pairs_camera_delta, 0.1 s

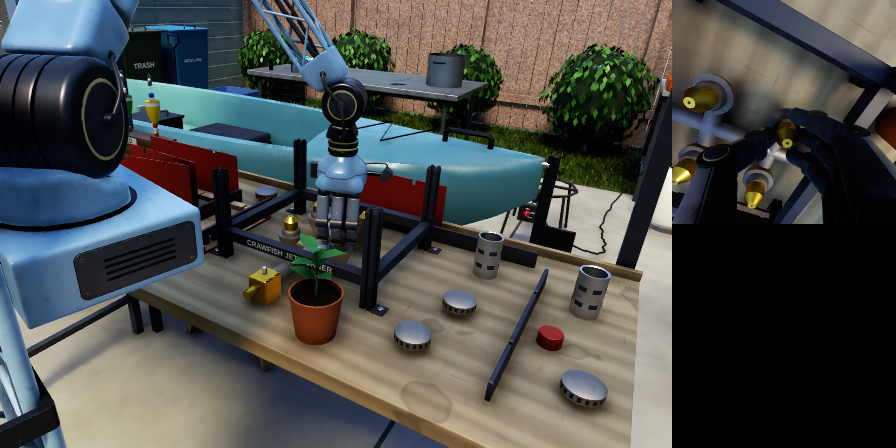R 8 17 1032, -3 90 43, -16 42 -90, 24, tips 0 -21 175, 30 15 176, 0 26 179, -30 14 176. Base. Camera 544, 3 -91 -42

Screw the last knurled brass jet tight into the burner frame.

position x=+1 y=+0 z=+1 rotation rx=-0.2 ry=+19.9 rz=+9.5 grip=-15 thumb thumb_x=+0 thumb_y=+6 thumb_z=-2 index index_x=+0 index_y=+0 index_z=+0 middle middle_x=+0 middle_y=-11 middle_z=-3 ring ring_x=+0 ring_y=+0 ring_z=+0 | base forward=+0 left=+0 turn_left=+0.0
